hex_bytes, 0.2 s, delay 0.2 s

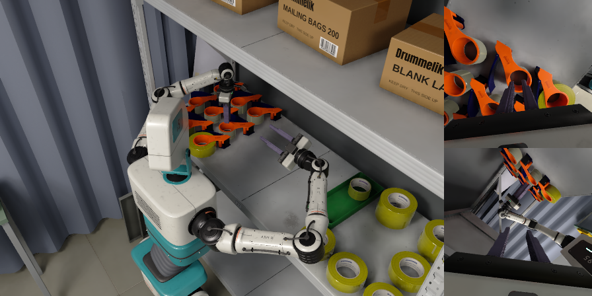R 147 1020 1239, -63 0 78, -64 57 -51, 46. L -10 1204 1581, 0 100 0, -21 0 -98, 20. Base. Camera 1301, -2 66 75, 100 3 0

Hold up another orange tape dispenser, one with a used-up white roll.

800800800800800800A4C7ED81588E800800800D7B800800800
